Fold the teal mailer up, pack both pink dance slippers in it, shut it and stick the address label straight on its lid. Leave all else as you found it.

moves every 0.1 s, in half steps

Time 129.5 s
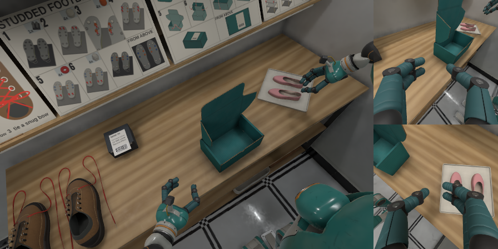C557 R608661392445581519533500595026t500478645i512521647m488521647e673659331 L482660292525546585596499472042t500530645i512471647m488471647e466592180

hold
R500502500
hold
B501498501
B504492502
B509484502
B514477503
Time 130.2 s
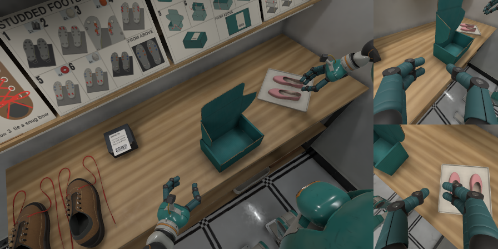C557 R609661395445581519532499595026t500478645i512521647m488521647e675660335 L484660294525545586596499473042t500530645i512471647m488471647e468592182

L504500505499500502500 B516472505
L501500503 B517471505
B516472504
B513477504
B510483503
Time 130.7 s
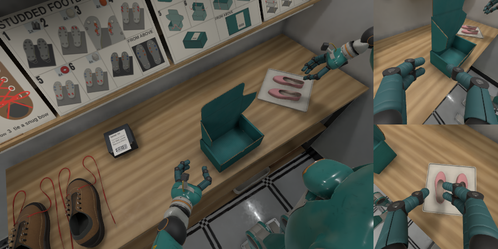C557 R616662411444581518531500595026t500478645i512521647m488521647e683660351 L492660308523546586597500474042t500530645i512471647m488471647e478592195

B505492501
hold
hold
hold
hold
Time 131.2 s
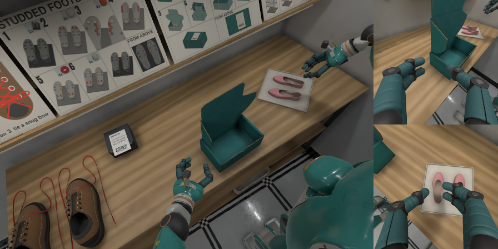C557 R616661412444581518530500595026t500478645i512521647m488521647e683660353 L493660309523546586597500474042t500530645i512471647m488471647e479592197

hold
hold
hold
R494518499498500495500
R488540500495500488500
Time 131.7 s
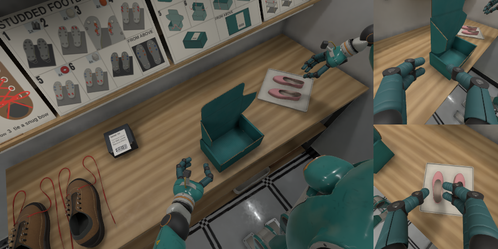C557 R616663412446582518530500595026t500478645i512521647m488521647e683660353 L493660310523546586597500474042t500530645i512471647m488471647e479592197

R480562503494502483500
R474576501492502477500
R472584500491502475500
R473584499491502475500
R478576499493502480500
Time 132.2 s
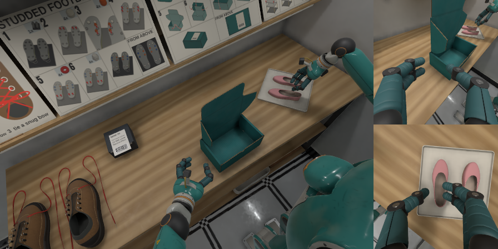C557 R610684412465593512532500595026t500478645i512521647m488521647e676662355 L493660310523546586597500474042t500530645i512471647m488471647e479592197

R483564502496500486500
R489556503
R492546502
R496534503
R497524501
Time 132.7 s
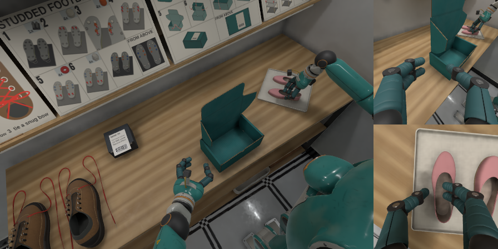C557 R607697413470595510532500595026t500478645i512521647m488521647e673665354 L493660310523546586597500474042t500530645i512471647m488471647e479592197

R498514499
hold
hold
Rm500500499
Rt500504501i500495500m500494500
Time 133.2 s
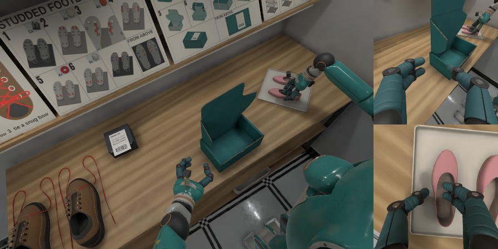C557 R606700413470595510532500595025t500478645i512521647m488521647e673665353 L493660310523546586597500474042t500530645i512471647m488471647e479592197

Rt500504500
Rt500505500i500495500
Rt500506500i500495500m500494500
Ri500495500m500494500
Rt500505500i500495500m500494500
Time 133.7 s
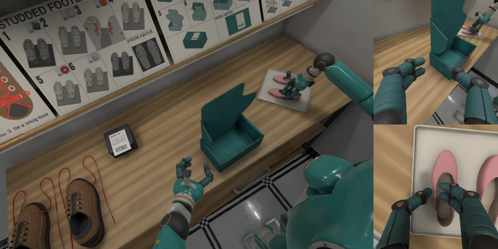C557 R606700413470595510532500595011t500485646i512514647m488513647e673665353 L493660310523546586597500474042t500530645i512471647m488471647e479592197

Rt500505500i500494500m500494500
Rt500505500i500494500m500494500
Rt500505500i500494500m500494500
Rt500501500i500497500
Rt500505498i500496498m500496498
R500502500t500510495i500493496m500493496
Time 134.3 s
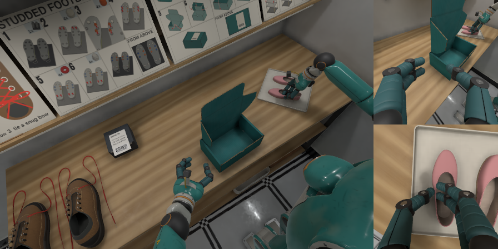C557 R606700413470595510532500595001t500489646i512509647m488506648e673665353 L493660310523546586597500474042t500530645i512471647m488471647e479592197

Rt500514493i500490495m500491495
hold
Rt500513494m500490495
hold
hold
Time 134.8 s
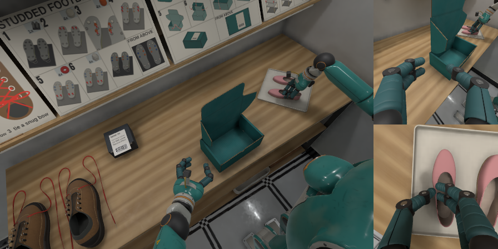C557 R606700413470595510532500595000t500492645i512507646m488506647e673665353 L493660310523546586597500474042t500530645i512471647m488471647e479592197

hold
hold
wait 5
R500496500
R500490500
R498476499
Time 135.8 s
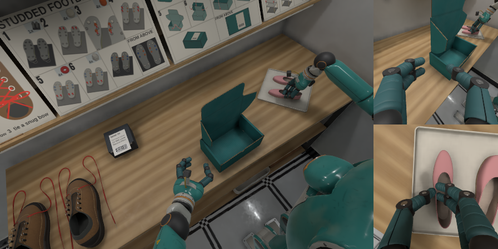C557 R606698413470595510532500595000t500492645i512507646m488505646e673665354 L493660310523546586597500474042t500530645i512471647m488471647e479592197

R496456495500498500500
R492434486501494498500
R484410475501490498500e507460529
R479396463502482501500e526432540
R477400448503472499500e539412540
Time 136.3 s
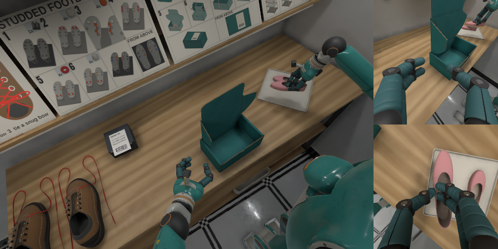C557 R603676406470595509521498598000t500492645i512507646m488505646e675655360 L493660310523546586597500474042t500530645i512471647m488471647e479592197

R477416434504464500500e538418531
R479444419506452501500e531444515
R477470407506444501500e524464507
R469486404506442501500e504484505
R452494411506444501500
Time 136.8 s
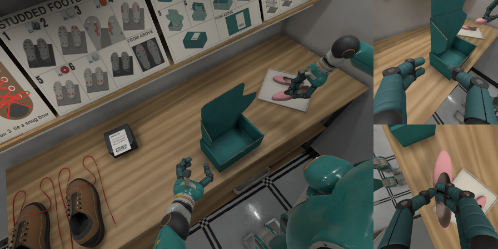C557 R595664382467594501474490596000t500492645i512507646m488505646e682641365 L493660310523546586597500474042t500530645i512471647m488471647e479592197

R423500420506454501500
R401504428504464500500
R385506435502470501500
R378506440502474501500
R379506446503480502500
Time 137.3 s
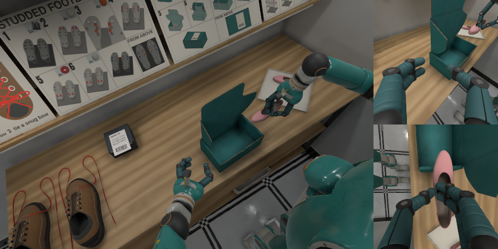C557 R566665363468594495445486582000t500492645i512507646m488505646e656644370 L493660310523546586597500474042t500530645i512471647m488471647e479592197

R382506452503486502500
R386508461502492501500
R392510467501496503500
R398510470501496503500
R412508473
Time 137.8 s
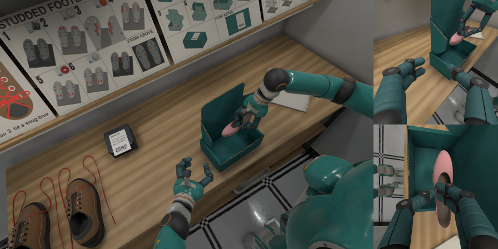C557 R536668352468595494439485578000t500492645i512507646m488505646e626643367 L493660310523546586597500474042t500530645i512471647m488471647e479592197

R436504480
R462504490
R483502497
hold
hold
hold
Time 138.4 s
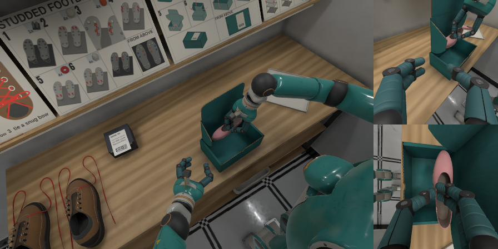C557 R529669349467594494439484578000t500492645i512507646m488505646e617641364 L493660310523546586597500474042t500530645i512471647m488471647e479592197

hold
hold
R502498501
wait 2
R499518502500504500500
R497540505499508502500
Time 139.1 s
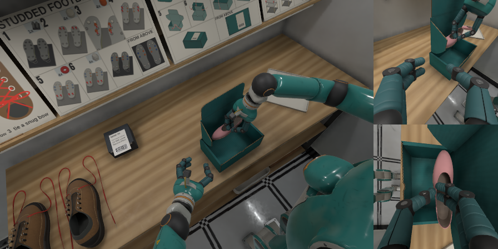C557 R529670350467594494441484579000t500492645i512507646m488505646e618642363 L493660310523546586597500474042t500530645i512471647m488471647e479592197

R497566505499510502500
R498584503499508502500
R499588502
R500580500500502500500
R500564500
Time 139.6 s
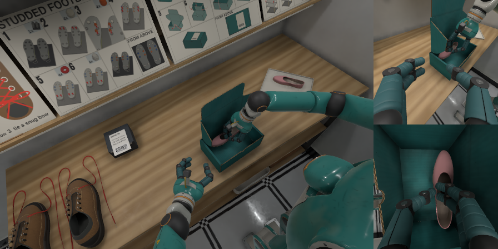C557 R528691351466594495445485582000t500492645i512507646m488505646e622653359 L493660310523546586597500474042t500530645i512471647m488471647e479592197

R501548498t500511495i500490496
R500534500
R500522500
R500512500
hold
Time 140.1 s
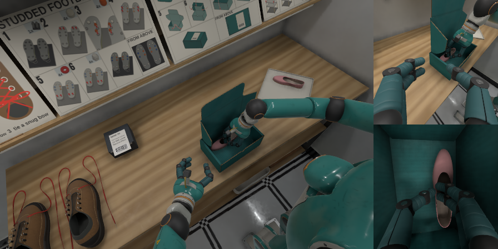C557 R528699351466594495446484582000t500492645i512507646m488505646e623657357 L493660310523546586597500474042t500530645i512471647m488471647e479592197

hold
Rt500509496i500493497m500493497
Rt500503499i500497499m500497499
Rt500499500i500501500m500501500
Rt500498500i500502500m500502500
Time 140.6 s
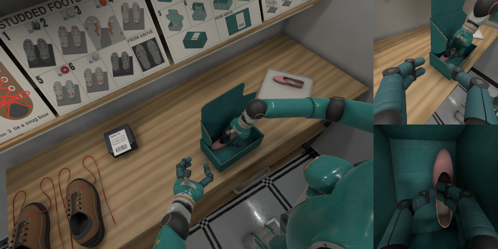C557 R528699351466594495446484582000t500491645i512508647m488506647e623657357 L493660310523546586597500474042t500530645i512471647m488471647e479592197

Rt500497500i500503500m500503500
Rt500496500i500504500m500504500
Rt500493500i500507500m500508500
Rt500495500i500507500
Ri500504500m500505500
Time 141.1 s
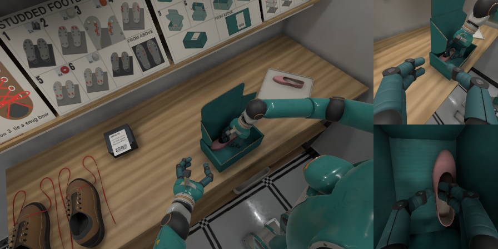C557 R528700351466594495446484582013t500484645i512515647m488513647e623657357 L493660310523546586597500474042t500530645i512471647m488471647e479592197

Ri500501500
Ri500499500
hold
hold
R500488500
R500474500
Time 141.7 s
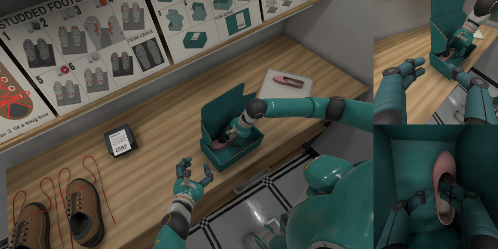C557 R528698351466594496446484582015t500484645i512516647m488515647e623656357 L493660310523546586597500474042t500530645i512471647m488471647e479592197

R503456499
R506438497
R514422496
R527416497500502500500e510464526
R551422508499504502500
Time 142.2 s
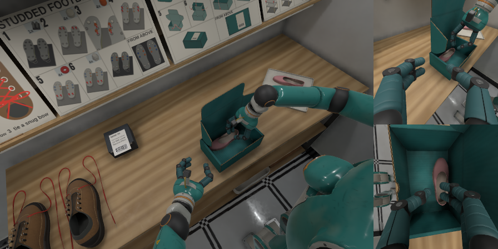C557 R532681350466594496446484583015t500484645i512516647m488516647e623649362 L493660310523546586597500474042t500530645i512471647m488471647e479592197

R575436522496508503500
R598454537496512503500
R616468547495516504500
R624474553495518504500
R622478557497518505500
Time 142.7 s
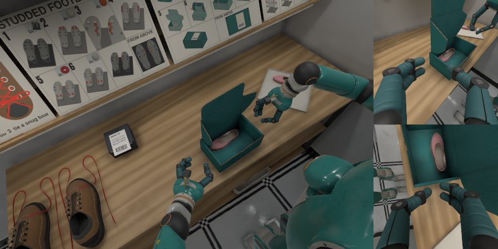C557 R562667363461592498460484590015t500484645i512516647m488516647e649648368 L493660310523546586597500474042t500530645i512471647m488471647e479592197

R615484565496518507500
R609490575494520506500
R600496588493524508500
R592504598492528509500
R588508605492530509500
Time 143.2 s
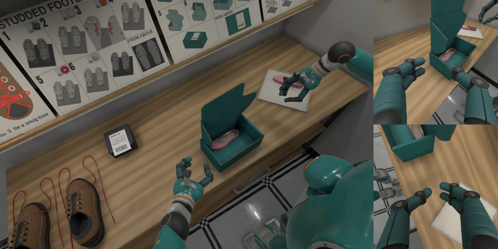C557 R588666384454589502480488597015t500484645i512516647m488516647e680646363 L493660310523546586597500474042t500530645i512471647m488471647e479592197

R587510606495530509500
R585510605495530509500
R585510605494530510500
R585510605494530510500
R585508605495530509500
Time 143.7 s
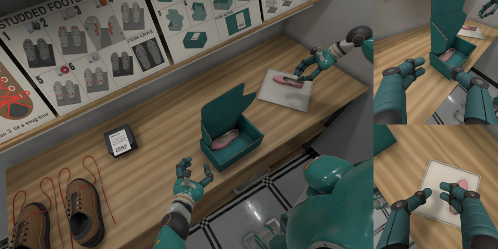C557 R614669417446584511512495599015t500484645i512516647m488516647e692644358 L493660310523546586597500474042t500530645i512471647m488471647e479592197

R581508601495528509500
R574508592495526509500
R557506571497520505500
R538504547499514502500
R517502523502508501500
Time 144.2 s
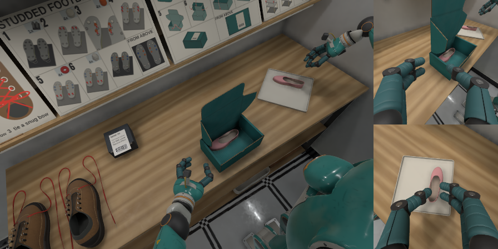C557 R629671436444581517530500596015t500484645i512516647m488516647e691642360 L493660310523546586597500474042t500530645i512471647m488471647e479592197

R503500506
R500500500500500500500
hold
hold
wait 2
R491518504498510492500t500494500i500505500m500505500
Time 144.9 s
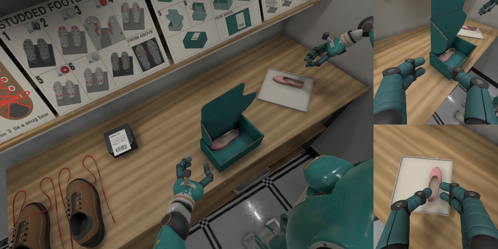C557 R630671437444581518531500595015t500484645i512516647m488516647e691642360 L493660310523546586597500474042t500530645i512471647m488471647e479592197

R482538511491520483500
R475560516486528476500i500505500m500505500
R470574520484534471500
R471576518486532472500
R478568515489524478500
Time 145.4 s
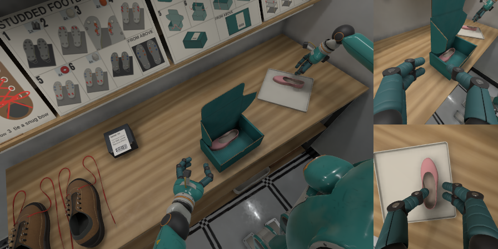C557 R623687441469593519554501584026t500478645i512521647m488521647e679643365 L493660310523546586597500474042t500530645i512471647m488471647e479592197

R486558508495514488500
R493548505
R496536503
R496526503
R497514501
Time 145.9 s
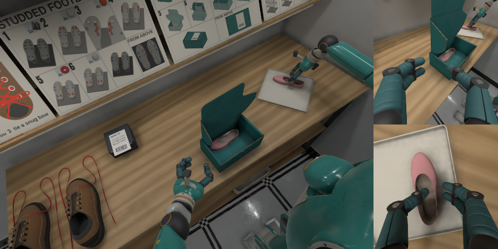C557 R621700443475595518559500581026t500478645i512521647m488521647e672647366 L493660310523546586597500474042t500530645i512471647m488471647e479592197

hold
hold
Rt500504500i500496500m500495500
Ri500495500m500494500
Rt500505500i500495500
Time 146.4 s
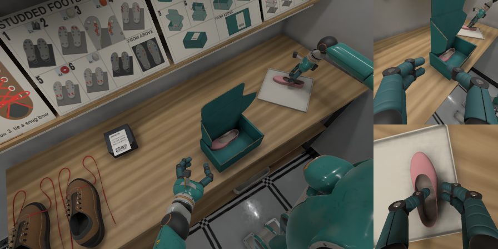C557 R621700443475595519559500581019t500481645i512518647m488517647e672647366 L493660310523546586597500474042t500530645i512471647m488471647e479592197

Rt500505500i500495500m500494500
Rt500504500i500495500m500494500
Rt500504500i500495500m500494500
Rt500504500i500495500m500494500
Rt500504500i500495500m500494500
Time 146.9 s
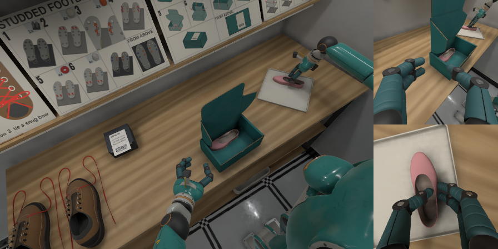C557 R621700443475595519559500581006t500487645i512511647m488509647e672647366 L493660310523546586597500474042t500530645i512471647m488471647e479592197

Rt500504500i500495500m500494500
Rt500504500i500495500
Rt500501500i500499500m500497499
Rt500505498i500497498m500494497
Rt500510495i500494496m500490495
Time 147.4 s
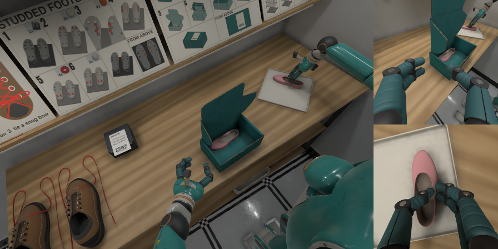C557 R621700443475595519559500581000t500489646i512507646m488506647e672647366 L493660310523546586597500474042t500530645i512471647m488471647e479592197

Rt500512494i500492496m500489495
Rm500491495
Rt500511495i500492497m500490496
hold
Rm500491496
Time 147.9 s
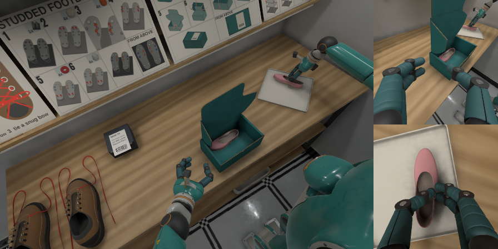C557 R621700443475595519559500581000t500491645i512506646m488505647e672647366 L493660310523546586597500474042t500530645i512471647m488471647e479592197

hold
hold
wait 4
R500498500
R500490500
R500478500
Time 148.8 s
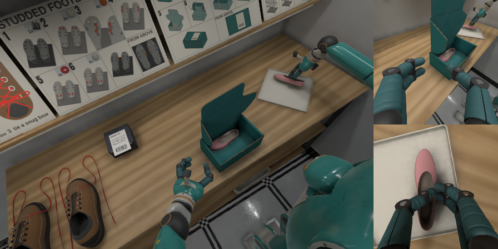C557 R621699443475595519559500581000t500491644i512505646m488504646e672647366 L493660310523546586597500474042t500530645i512471647m488471647e479592197

R498454492498496499500
R494432483498492499500
R488406468500488500500
R482394451500482500500
R476400432500476500500
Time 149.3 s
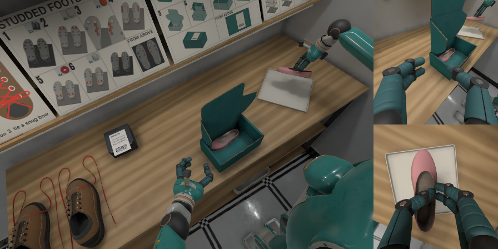C557 R618675434473595516549499587000t500491644i512505645m488504646e678640367 L493660310523546586597500474042t500530645i512471647m488471647e479592197

R467418415498470499500
R459448397498462499500
R452474381497456501500
R449490370496454500500
R444494367497454501500e505506496
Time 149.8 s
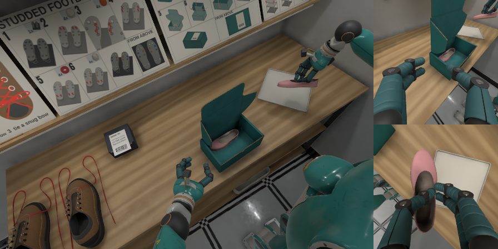C557 R606665402470595505513499599000t500491644i512505645m488504646e683640365 L493660310523546586597500474042t500530645i512471647m488471647e479592197

R438498369497454501500e501490503
R433500378497456501500e478496511
R417500394497460501500e443510520
R398504408496462500500e419498530
R383504423497466501500e397492532
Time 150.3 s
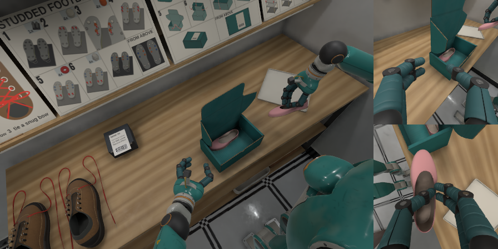C557 R584664372471595493474500597000t500491644i512505645m488504646e673640369 L493660310523546586597500474042t500530645i512471647m488471647e479592197

R374504434499470502500
R376508439497474501500
R379506446499478502500
R383510450499486502500
R389512453499492502500
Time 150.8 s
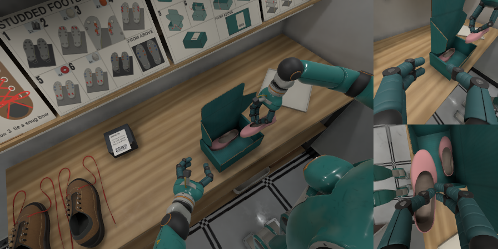C557 R550667355473595486456501590000t500491644i512505645m488504646e639640371 L493660310523546586597500474042t500530645i512471647m488471647e479592197

R396510456
R407508461502498501500
R429506471502498501500
R453504481
R477502492
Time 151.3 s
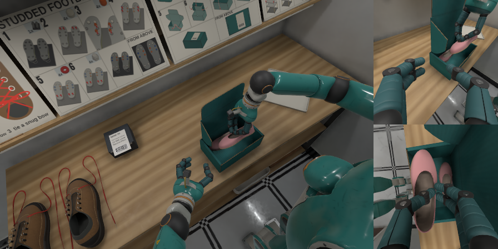C557 R531669347474595486454500589000t500491644i512505645m488504646e618638365 L493660310523546586597500474042t500530645i512471647m488471647e479592197

hold
hold
hold
R501520498
R501542498500502500500
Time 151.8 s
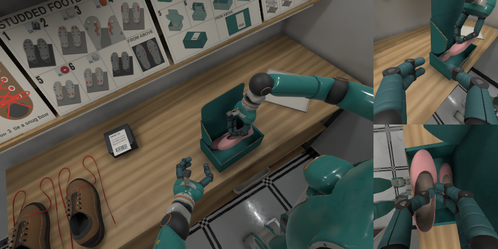C557 R530672346473595486454500589000t500491644i512505645m488504646e617639365 L493660310523546586597500474042t500530645i512471647m488471647e479592197

R500566500
R502582501499502502500
R503586499
R501580498
R500564500
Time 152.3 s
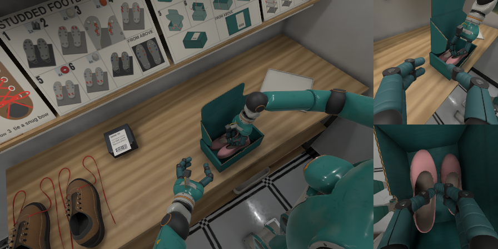C557 R531693346472595486455500589000t500491644i512505645m488504646e621650361 L493660310523546586597500474042t500530645i512471647m488471647e479592197

R500548500
R500532500
R500522500
hold
R501506498
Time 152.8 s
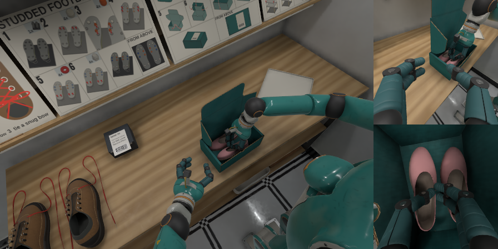C557 R531699347472595486455500589000t500491644i512505645m488504646e622654359 L493660310523546586597500474042t500530645i512471647m488471647e479592197

hold
R500504500501500498500t500511495i500495499m500491496
Rt500509496i500496499m500493497
Rt500503499i500499500m500498499
Rt500499500i500501500m500501500
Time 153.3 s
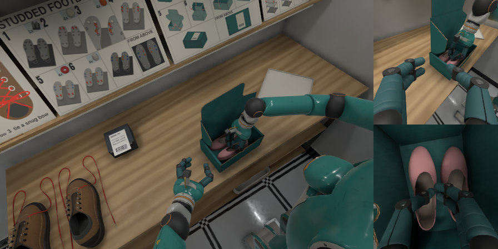C557 R531699347472595486455500589000t500491645i512505645m488505647e622654359 L493660310523546586597500474042t500530645i512471647m488471647e479592197

Rt500498500i500502500m500502500
Rt500497500i500504500m500503500
Rt500496500i500505501m500504500
Rt500493500i500508501m500511500
R500502500t500493500m500512500
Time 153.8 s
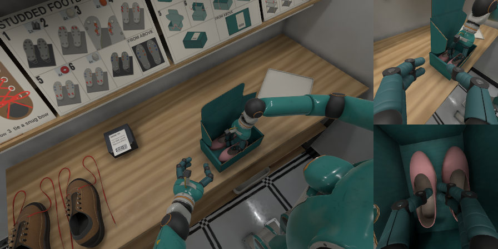C557 R531700346472595487455500589009t500484645i512511646m488510646e622654359 L493660310523546586597500474042t500530645i512471647m488471647e479592197

Rt500496500i500505501m500513500
Rt500500501m500510500
hold
Ri500501500
Rt500501500m500503501
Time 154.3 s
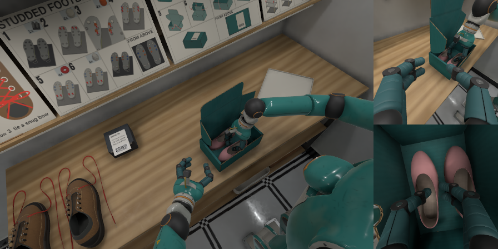C557 R531700346472595486455500589017t500483646i512515646m488520646e622654359 L493660310523546586597500474042t500530645i512471647m488471647e479592197

Rm500501501
Rm500500501
Rm500499501
R500490500m500498501
R500476500m500498501
R500456500m500497500e497474514
R503438502
